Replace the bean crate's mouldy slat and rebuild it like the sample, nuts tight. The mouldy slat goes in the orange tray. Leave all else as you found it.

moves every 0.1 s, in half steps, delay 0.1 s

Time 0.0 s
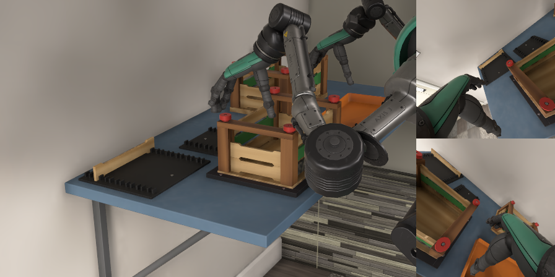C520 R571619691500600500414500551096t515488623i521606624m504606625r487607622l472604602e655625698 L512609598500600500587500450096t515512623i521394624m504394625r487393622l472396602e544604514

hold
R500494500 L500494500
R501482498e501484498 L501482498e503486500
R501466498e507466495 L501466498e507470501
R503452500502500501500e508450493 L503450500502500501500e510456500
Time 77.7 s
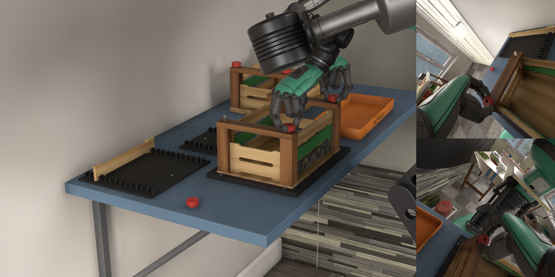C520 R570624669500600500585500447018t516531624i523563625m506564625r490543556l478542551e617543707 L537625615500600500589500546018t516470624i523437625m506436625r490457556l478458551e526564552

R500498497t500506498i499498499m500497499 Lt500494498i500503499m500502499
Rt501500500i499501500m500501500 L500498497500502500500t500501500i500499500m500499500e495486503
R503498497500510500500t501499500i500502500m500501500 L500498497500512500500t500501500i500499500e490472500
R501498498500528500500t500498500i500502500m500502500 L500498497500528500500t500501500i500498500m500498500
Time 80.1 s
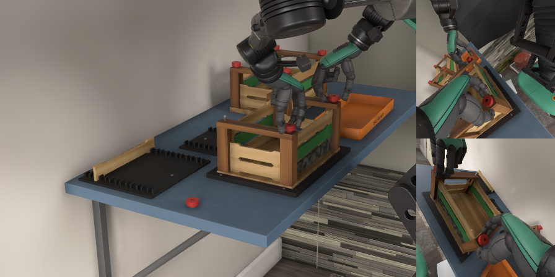C520 R570624669501600500402501520036t515521624i524572625m506572626r490540566l478539560e656546717 L536625615499600499432499427036t515479624i524428625m506428625r490460566l479461559e526543524

R499500502503614500500 L499500502500614500500
R498500499503614500500e390546468 L500500500499614502500
R501500498501612498500 L501500498499612502500
R501500498503608497500e416540458 L500498500499610502500e497494593
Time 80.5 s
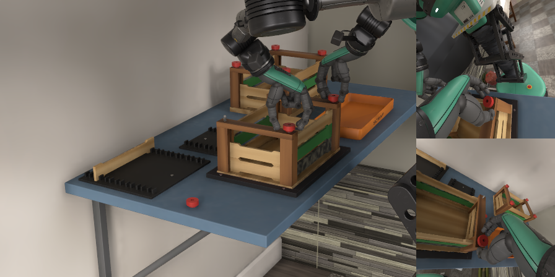C520 R570624669499600499448500585036t515521624i524572625m506572626r490540566l478539560e636555713 L537624615500600501400500500036t515479624i524428625m506428625r490460566l479461559e522545543

R503502497503580497500e435518469 L498500499499582502500
R500500497503538497500 L497500500497540503500
hold
hold
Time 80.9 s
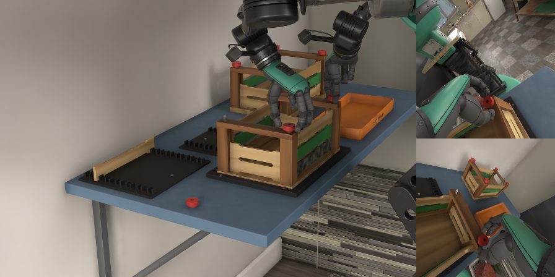C520 R570624669499600500501500600036t515521624i524572625m506572626r490540566l478539560e623560707 L537624615501600500416501554036t515479624i523428625m506428625r490460566l479461559e522545556

R501500498500500500500
hold
Rt500503500i500498500m501496500 Lt500497500i500502500m500502500
R502500501t500509500i500492500m501491500 Lt500491500i500508500m500508500
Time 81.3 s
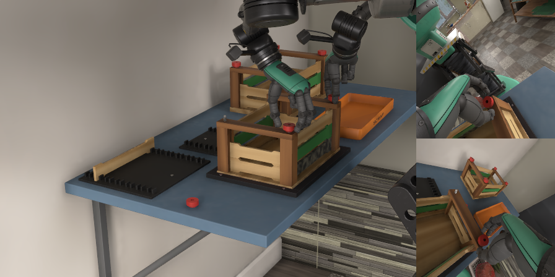C520 R570624669500600501502499600036t515521624i524572625m506572626r490540566l478539560e623560707 L537624615500600500416500554036t515479624i524428625m506428625r490460566l479461559e522545557

Rt500511500i500489500m500489500 L500502500t500488500i500511500m500511500
Rt500506500i500490500m500494500 Lt500498500i500501500m500501500
R500500500498494499500t500499500i500495500m500499499 L501500498500494500500t501491498i499503499m500502499r500500498l500500499
R500500500498470499500t500506498i499498499m500496498r500501499 L500500500500470500500t502482494i499506498m500506497r500500497l500500497
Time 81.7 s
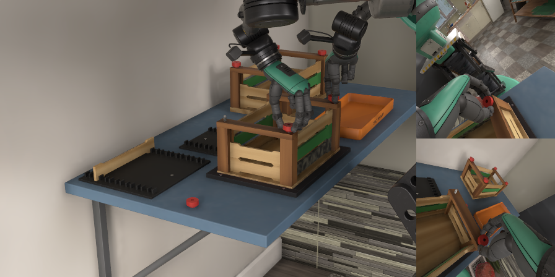C520 R570624669500600500502500600022t515528625i524565625m506564626r490540566l478539560e623560707 L537624615500600500416500554022t515472625i524435625m506435625r490460566l479461559e522545557

R501500498500442500500t501516495i499495497m499492496r500500498l501501498e529470521 L501500498500442500500t502477492i499510497m500509496l501500497e498500458
R501500498499416502500t502519495i499494498m499491497r500500497 L503500497500414500500r500500497
R501498498499398502500t501519495i499493498r500500497l501501497e578450537 L503500497501396498500t502479493i499511497m499510497r500500497l501499498e503498410
R500498500499390502500t501520494i499492498m500490497r500500497 L504500498501388498500l500500498
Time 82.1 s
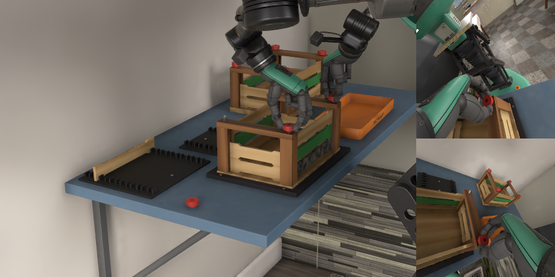C520 R570624669500600500465500594019t515529624i524563625m506563625r490540564l479540558e629555711 L536625615499600500402500519019t515470624i524436625m506435624r491460563l479461556e522545549

R500498500497386500500t501522493i498490497m500489496r500500497l500500498e607456527 L503500500500386500500r499500497l500500498
R500498500497386500500t502523492m500488495r500500497l500500498 L502500501500386500500t504478492l500500498
R500500500496390502500r500500497l500500498e591462509 L500500500502390501500r500499497l500499498e528480412
R501500498496406502500r500500497l500501498 L500500500502404501500
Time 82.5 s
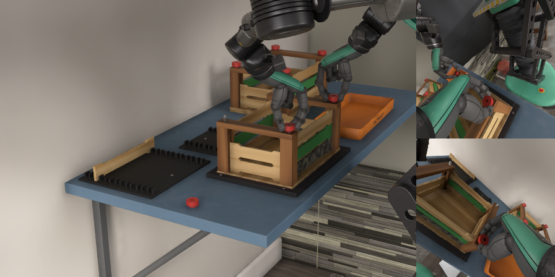C520 R570624669501600501408501538018t515530624i524563625m505563625r490540561l479540555e650546716 L537625615500600499419499442019t515470624i524436625m505436624r490460559l479460554e525544529

R501500498496420502500 L500500500502418501500
R501500498497428500500t501522492i498489496r500501498l500501498e510468500 L500502500500426500500r500499498l500499498
R500500497499436502500e489456501 L500500500501436498500
R498500499499446502500e468446498 L500500500501446498500e507494488
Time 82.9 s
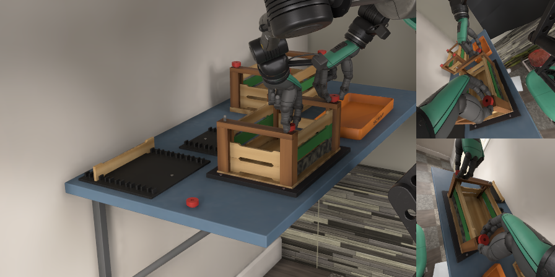C520 R570624669501600500403501477018t515530624i523563625m505563625r491540558l479541553e658539717 L537624615500600499469499405019t516470624i524436625m505436624r490459557l479459552e529540518

R500500500499450502500i499490497r499501499l500501498 L500500500500450500500i498510497r499499499e509512482
R499500502500452500500e471468497 L500500500499450502500
R497498500500450500500e492516504 L500500500499448502500
R498500499500442500500r500502499e502548504 L499502502502442501500e501514496
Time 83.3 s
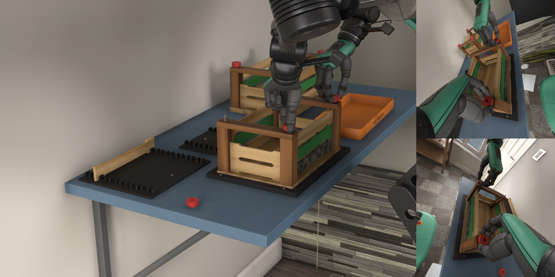C520 R570624669500600500418500443018t515530624i524563625m505562625r490541557l478542551e652529716 L537624615501600500505500400019t515470624i524436625m505436625r490458556l478458551e531542514

R500500500499436502500e497558503 L499500502502434501500e499528504
R500498500497430500500 L499500502500430500500
R500500500498416499500 L497502500500414500500
R500500500500398500500 L497500500500398500500
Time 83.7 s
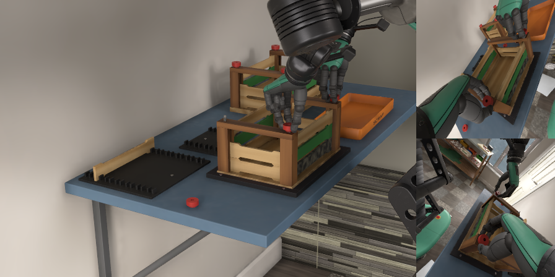C520 R570624669500600500450500413018t515530624i524563625m505562625r490543556l478542551e650539717 L537624615501600500548500412019t515470624i524436625m505436625r490458556l478458551e531547515

R500500500499388502500 L497500500500388500500e470544594
R500500500497386500500 L497500500500384500500
R500500500498386499500e403506468 L497500500499384502500e484550616
R500500500500388500500 L497500500497386500500
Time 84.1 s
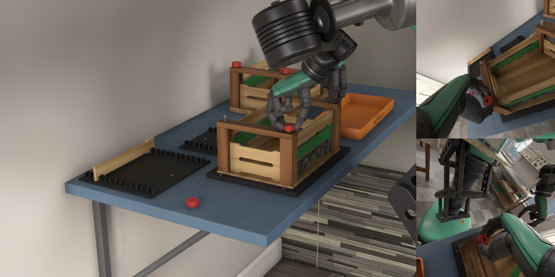C520 R570624669500600500524500403018t515530624i524563625m505562625r490543556l478542551e634543714 L537624615501600501595499470019t516470624i524436625m505437624r490458556l478458551e526556532

R500500500500404500500e427496467 L497500500497402500500e502538587
R500498500500424500500 L498500499497422500500e499508568
R500494500503454500500 L498494499497454500500e495486545
R500492500t500523492 L498490499
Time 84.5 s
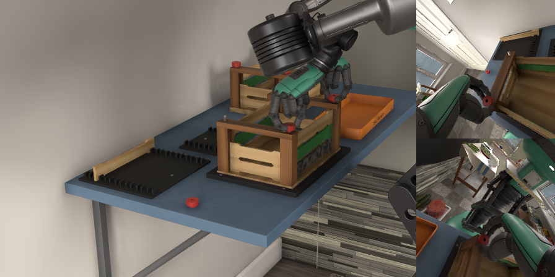C520 R570624669500600499581499441018t515530624i524563625m505562625r490543556l478542551e618543708 L537625615500600501592500539019t515470624i524436625m505437624r490458556l478458551e526563550

R500492500 L497492497498496499500e497488507
R501494498500500500500 L500494497498498499500t502478492i498511496m501508496r500499500
hold
hold
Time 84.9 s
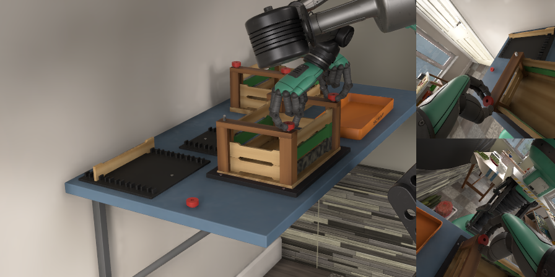C520 R570623669500600500585500448018t515530624i524563625m505563625r490543556l478542551e617542707 L537624615500600501589500546019t516470624i524436625m506437624r490457556l478458551e525561552

hold
R500500500t500518494i498492497m500491496 L498500499t501482494i498509497m499507497
R500502500500502500500t500507498i499497499m500497499 L499502502500502500500t500493498i499503499m500503499e497486507
R500502500500512500500t500499500i500501500m500501500 L500502500500512500500t500501500i500499500m500499500e492472504
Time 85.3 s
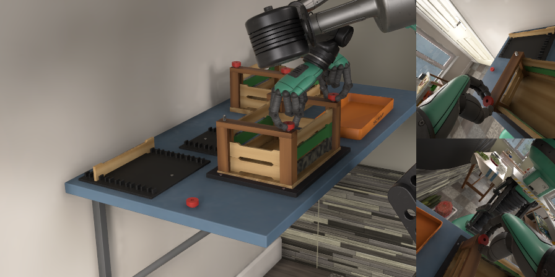C520 R570623669500600500585500448018t515530624i524563625m505563625r490543556l478542551e617542707 L537624615500600500589500546019t515471624i523436625m506437624r490457556l478458551e525561552

R500500500500528500500t500499500i500501500 L497500500500528500500i501499500
R499500502502562501500t500498500i500501500m500501500 L497500500500562500500t500501500i500498500m500498500
R499500502502594501500t500498500i500501500m500501500e567498531 L498500499499594502500t500501500i500497500m500497500e493454435
R500500500500610500500t500495500i500504500m500505499r500499501l500499501 L501500498499610502500t500504499i500494500m500494500r500501501l500500501
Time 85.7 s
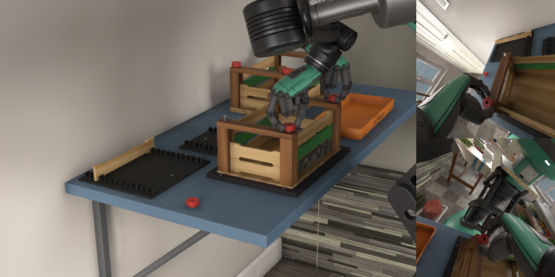C520 R570624669500600500564500423023t515528624i525567625m505566626r490543556l478542551e621544709 L536624616500600500599500516025t515474624i524434625m506435624r490457556l478458551e523556549

R500498500500614500500t500494500i499507500m500508499r500498504l500498504 L501500498500614500500t500505500r500502503l500501504
R501500498500614500500m501506499r500499503l501497504e597492527 L501500498500614500500t500505500i500496501m500496501r500503505l500501503
R501500498500612500500i499503500m501503500r500499506l501498505 L501498498500614500500t500502501m500498501r500501506l501502505
R500500500500604500500r500499505 L501498498500606500500i500499500r500501504l500500503
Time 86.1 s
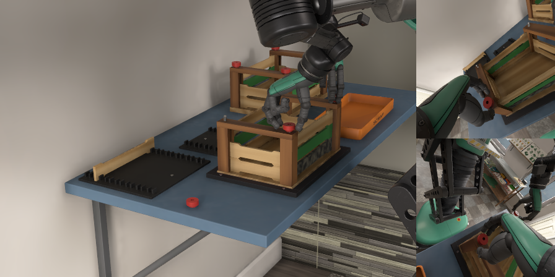C520 R570624669500600501489501401036t515522624i524573626m506573625r490541559l478540554e639542715 L537624616500600499580500439036t515479624i524429625m506429625r490459560l478459554e525546530

R502500501500596500500i500499500r500500504e569476507 L501500498500598500500t500499500m500499500l500500503
R501500498500586500500r500500502l500500502 L501500498501586498500r500500502l500500502
R500498497500572500500r500500502 L500498500501572498500r500500502
R500498497500562500500l500500502e526494500 L497498500500562497500r500500502e496454512
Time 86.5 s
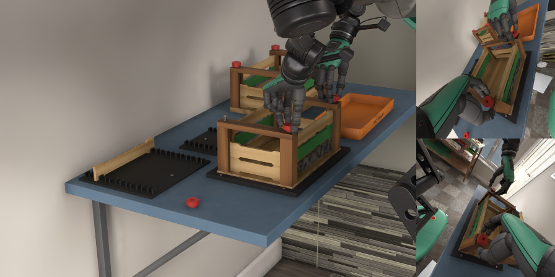C520 R570624669501600500430501429036t515521624i523572625m506573625r490541564l479539557e653538717 L537624615500600499525500403036t515479624i524428625m506428625r490460564l478460558e529540517

R501498498500558500500 L500500500500560497500r500500502l501500501
R502500501500556500500r500500501 L497500500500556500500
R499500502500552500500 L497500500500550500500e492482519
R499500502502548501500 L499498502500548500500l500501501e495520503
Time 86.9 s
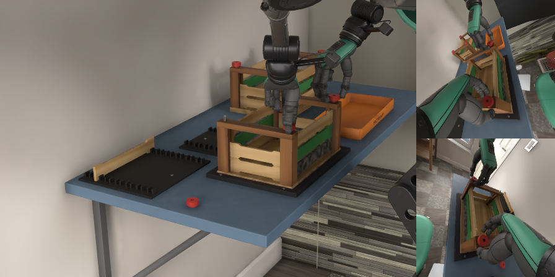C520 R570623669501600500409500458036t515521624i524572625m506573625r490541565l478539559e658538717 L537624615500600500488500401036t515479624i524428625m506428625r490460566l479460559e528530522

R500498500503548500500e504516501 L503498500501548498500e498544496
R500498500501550498500 L500498500501550498500e497548500
R497498500501568498500 L500500500500570500500
R500502500501594498500 L501502498500596500500
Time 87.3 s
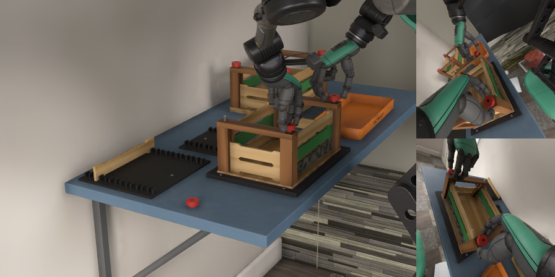C520 R570623669501600500400501498036t515521624i524572625m506573625r490541566l478539559e659542717 L536624615500600500450500413036t515479624i524428625m506428625r490460566l478461560e527536522

R499500502502610501500 L502498501501610498500
R497500500503614500500e398542487 L500498503501614498500
R498500499503614500500 L499500502500614500500
R500500500504614498500e392546465 L499500502499614502500e485504601
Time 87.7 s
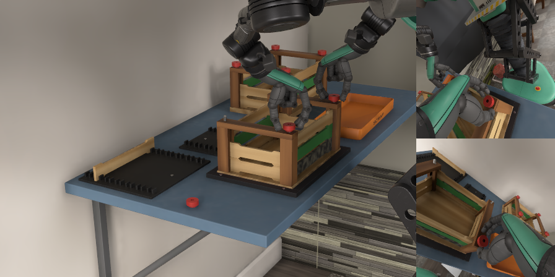C520 R570623669500600499428500569036t515521624i524572625m506573625r490541566l478539559e645550715 L537624616500600501403501474036t515479624i524428625m506428625r490460566l478461560e523542536

R501502498503612497500 L500500500499612502500
R501500498503606497500e417534459 L500500500499608502500e500494590
R503500497503572497500e443512472 L498500499499574502500
R501498498501532498500 L498500499497532503500
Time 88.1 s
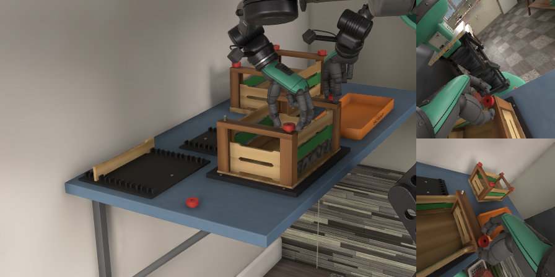C520 R570624669499600500489500599036t515521624i524572625m506573625r490541566l478539559e626560708 L537624616501600501409501542036t515479624i524428625m506428625r490460566l478461560e522543555

hold
R501500498
Rt500501500i500498500m500499500 Lt500499500i500501500m500502500
R501500498t500507500i500492500m500493500 L498500499t500493500i500506500m500507500
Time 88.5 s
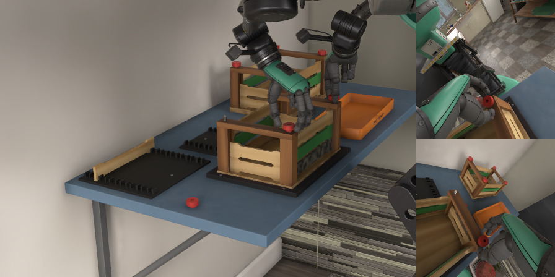C520 R570623669500600500503500600036t515521624i524572625m506573625r490541566l478539559e623560707 L537624615500600500416500555036t515479624i524428625m506428625r490460566l478461560e522542558

R504502498t500511500i500488500m500488500 L498498496t500488500i500511500m500512500
Rt501502500i500499500m500499500 Lt500498500i500501500m500501500
R501500498500498500500t501508498i500497498m500497498r500500499l501500499 Lt500493498i499502499m500503498r500500499l501500499
R501500498500478500500t502516495i499493497m499494497r500500497l501500497 L500500500500478500500t501485495i499504498m499506496r500500497l501500497
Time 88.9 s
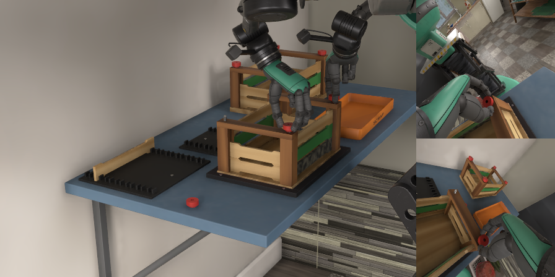C520 R570624668500600500503500600024t515527624i524566626m506566625r490541566l478539559e623560707 L536624615500600500416500555024t515473625i524434625m506433626r490460566l478461560e522542558

R500500500500450500500t502523492i498489496m499490496 L500500500500450500500t502478492i499510497m499511495
R500498500500422500500i498490497r500500497e545458531 L501500498500422500500t502481493r500500497l501500497e496502438
R502498501498400499500t501521493i499490497m500491497r500500497l501500498 L501500498500400500500t501486496i499507498m500509497r500500497l501499497
R502498501497390500500l501501498e592448538 L501498498500390500500e508496404
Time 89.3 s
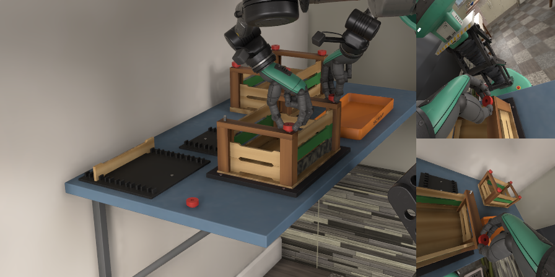C520 R570624668500600500471500596019t516530623i523564624m505564624r490541563l479539556e628556710 L536624615500600500403500525019t515469623i524436624m506434624r490460563l479461557e521543551

R500498500497386500500r500500497l500501498 L501498498502386501500t502484495i498508498m500510497r500500497l500500498
R500498500499386502500r500500497l500500498e610458522 L500500500502386501500t502481494i498509498m500511497r500499497l500500498e521488401
R500500500497386503500 L500500500503386500500m500511496l500500498
R501500498496400502500r500501497l500501498e574466503 L497500500503400500500r500499498l500499498e524480429
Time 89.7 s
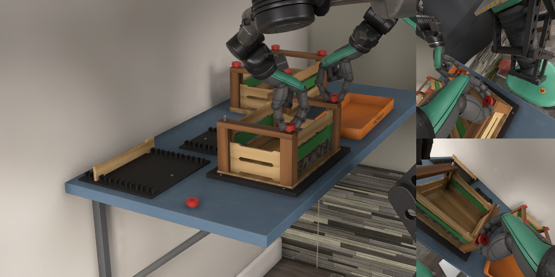C520 R571624669501600501407501536018t516531623i524563624m506564624r491540559l479540553e648546716 L537624615500600499421499439019t516469623i524435625m506435625r490460559l479460553e524542531

R500498500496418502500 L497500500502418501500i499510497r500499498
R498500499497428500500 L497500500500428500500
R498500499497436500500r499501499l500501499 L497500500500434500500e514494470
R498500499499442502500e482458501 L497500500500442500500t500482493i498510497r499499499l500499499e513510474
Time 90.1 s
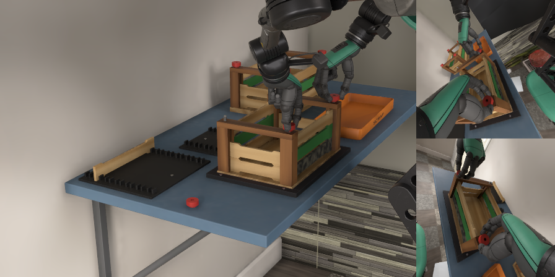C520 R571624669501600500403501477018t515531623i524563624m506565624r491541557l479541552e658540717 L537624615500600500469500405018t517469623i524436625m506435625r490459557l479460552e528538519

R500500497499448502500 L497500500500448500500
R498500499500450500500e467466496 L497500500500450500500
R497500500500450500500e482496501 L497500500502448501500
R498500499500442500500e493530502 L497500500500442503500e503516490
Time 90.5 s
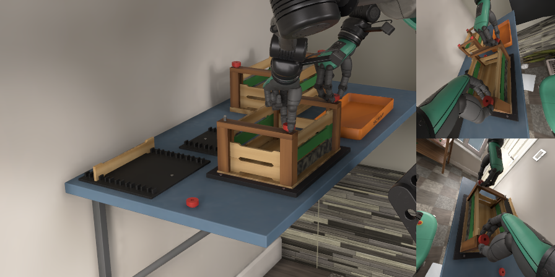C520 R571624669500600500418500443018t515531624i524563624m506564624r490542556l478542551e654531716 L537624615501600500506500400019t517469623i524436625m506435624r490458556l478459551e530540515

R498500499500436500500e493550502 L497500500499436502500t499483495i498508497m500508497r500499499
R498500499498432499500 L496500502500432500500t499482494i498510497m500510497
R500500497498420499500 L497502500502420501500
R500500497497402500500 L496500499502402501500t500480493i498509497
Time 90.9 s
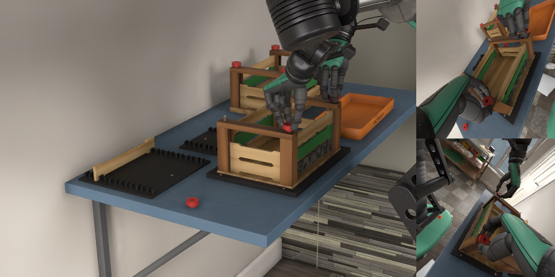C520 R571624669500600501452501412018t515531624i525563624m506564624r490542556l478542551e651538717 L537624615501600499550499413019t516469623i524436624m506435625r490457556l478459551e530545515

R500500497497390500500e412520485 L496500499501390498500
R500500497499386502500 L496500499500386500500
R500500497500384500500e400506471 L496500499500386500500e480550610
R500500497500384500500 L494500498500386500500
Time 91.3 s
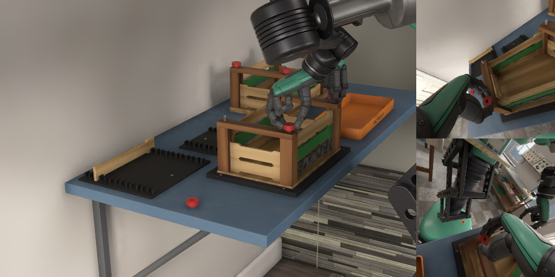C520 R570624669499600500518500402018t515530624i524563624m506564624r490542556l478542551e636543714 L537624615501600500593499464019t516470624i524437624m506436625r490457556l478459551e526554531

R500500497501396498500e418498465 L495500496497396500500e501542591
R500500497501416498500 L497500497497414500500e500514577
R501496498501444498500 L497496497497444500500e495488550
R501492498501474498500 L498492496e493480525
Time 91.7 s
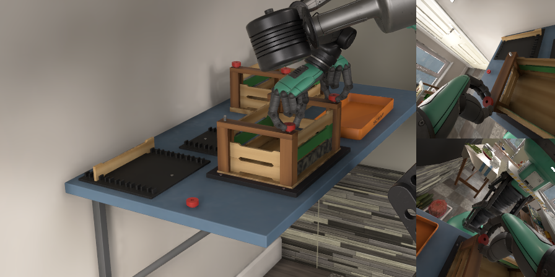C520 R570624669500600499582500442018t516530624i525563624m506564624r490542556l478542551e619543708 L537624616500600501591500540019t515471624i524437624m506436625r490457556l478459551e525562549

R501490498503492500500 L498490496498494499500e494482508
hold
hold
hold
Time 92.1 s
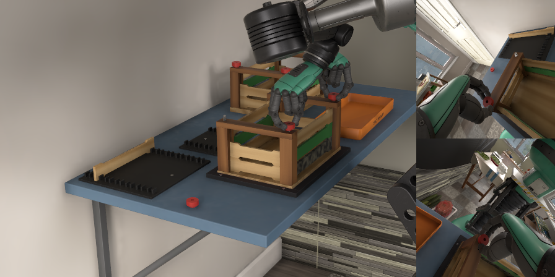C520 R570623669500600500585500448018t516530624i525563624m506564625r490542556l478542551e617542707 L537623615500600500589500546019t515470624i524437624m506436625r490457556l478459551e524559553

R504500498t500515495i498493498m500494497r500501499 L503498497t500485495i499505498m500506497
R503504497501502498500t500504499i499498499m500498499r500501500 L503502497500502500500t500496499i500502499m500502499e496484505
R503504497501512498500t500499500i500501500m500501500r500499500 L503502497500512500500t500501500i500499500m500499500e493470502
R501502498500528500500t500499500i500501500m500501500r500499500 L500500497498528499500t500501500i500499500m500499500
R501500498502562501500t500499500i500502500m500502500 L500500497498562499500t500501500i500498500m500498500
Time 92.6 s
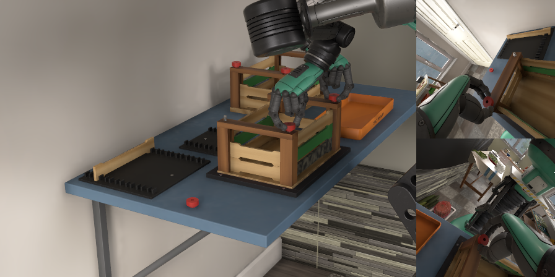C520 R570624669501600500582499443021t516528624i525564625m506565625r490542556l478542551e617543707 L537624615500600500591500541022t516472624i524436624m506435625r490457556l478459551e523557553

R501500498503594500500t500498500i500502500m500503500e568500534 L500500497500594500500t499502500i500497500m500498500e494454434
R501498498501610498500t500494500i500506500m500506500r500500502l500499501 L501500498500610500500t499505500i500494501m500494500r500501502l500501501
R502498501500614500500t500493500l500499504e595496533 L503498497500614500500t499506500m500494500r500502504l500501503
R502498501502614501500i499504501m501504501r500499506l500499503 L503498497500616500500i500496501
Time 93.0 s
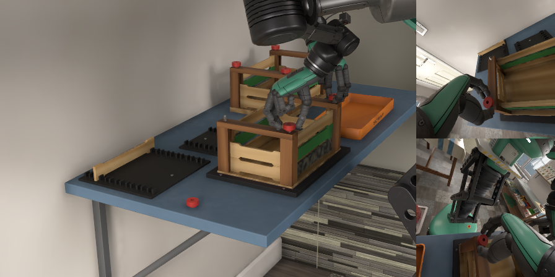C520 R570624668501600500530500405030t516524624i525569625m506569624r490541557l478541552e629543712 L537624615500600500597500476030t515477624i524432625m506431625r490458557l478459551e522548541

R502500501502612501500t500498501i499502501r500499504l501499505e595482520 L501498498500614500500t500502500i500498500r500501506l501501505
R503500500500606500500l500500503 L501500498500606500500i500498500
R500500500500598500500t500501500r500500502l500500503 L501500498500598500500t500499500r500500504l500500503
R500498500500584500500r500500502l500500502 L500500500500586500500l500500502
